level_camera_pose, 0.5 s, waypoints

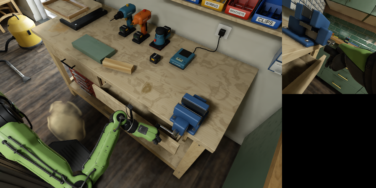R 70 780 327, 42 91 2, 82 -37 -43, 0, tips 13 61 114, 21 43 122, 2 48 122, -12 47 122. Camera 1651, -1 80 60, 100 1 0
R517695332542591502582463457000t500500500i500500500m500500500r500500500

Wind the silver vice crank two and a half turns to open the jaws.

Rt500485510i502504500m501504502
